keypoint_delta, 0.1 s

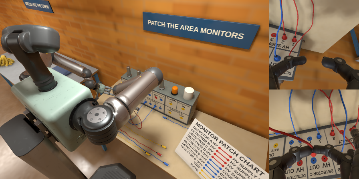R -80 888 771, 32 81 48, -74 -10 66, 0, tips 0 -13 131, 23 78 145, 0 5 133, -23 78 145. L -326 859 935, 24 82 52, -93 5 35, 27, tips 0 23 129, 23 -100 131, 0 -22 130, -23 -103 129. Base. Camera 1071, -6 68 73, 100 9 0

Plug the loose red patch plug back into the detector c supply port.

R515500538489499509494501501t500521483i500500500m500469470r500499501 L500500500496500502504500499t500501500i500497497m500500501r500499500 B500500500
